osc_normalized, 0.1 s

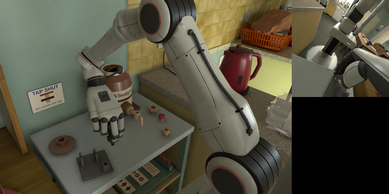R 510 62 135, -4 2 -100, -99 11 4, 6, tips 22 50 176, 34 77 178, 10 77 178, -14 60 80, -31 59 72. Base. Camera -72 364 699, 68 -52 -52, -59 -80 4

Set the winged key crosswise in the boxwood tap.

[0.064, -0.128, 0.062, -0.009, 0.013, 0.052, 1.00, 0.000, 0.000, 0.000, 0.000, 0.000, 0.000, 0.000, 0.000, 0.000, 0.000, 0.000, 0.000, 0.000, 0.000, 0.000, 0.000, 0.000, 0.000]
